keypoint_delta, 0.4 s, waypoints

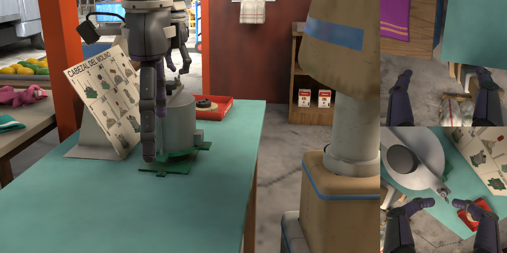R -46 292 1210, 0 100 0, -52 0 86, 30, tips 0 -24 130, 0 23 130. L -51 193 509, 0 100 0, 3 0 100, 126, tips 0 75 146, 0 -74 147. Base. Camera 522, -1 36 93, 100 3 0

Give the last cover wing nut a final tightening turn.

R499520500502500505498501491t500501500i500499500 L500500500 B500500500
